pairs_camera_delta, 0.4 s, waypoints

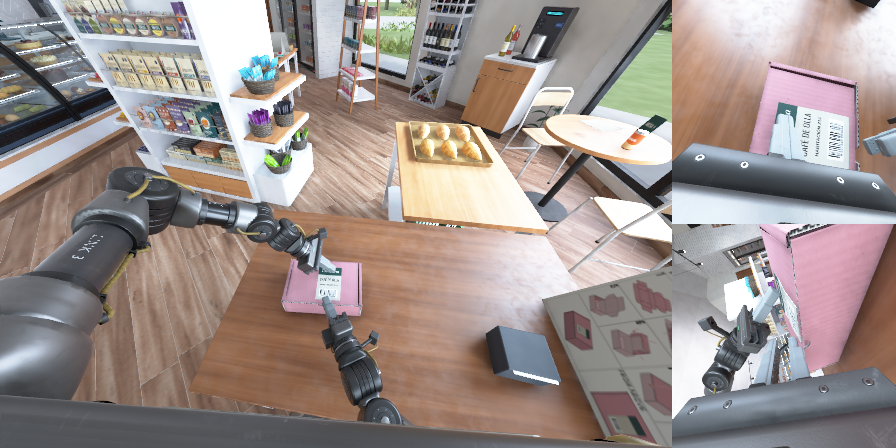R -27 229 647, -40 -56 73, -1 80 61, 14. L -16 146 741, 65 55 53, -8 73 -68, 0. Base. Camera 735, 0 -68 -73

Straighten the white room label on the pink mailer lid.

R: position x=+2 y=+24 z=+4 rotation rx=+0.2 ry=-9.0 rz=-6.8 | L: position x=+0 y=+1 z=+3 rotation rx=-0.1 ry=-0.3 rz=+0.1 | base forward=+0 left=+0 turn_left=+0.0
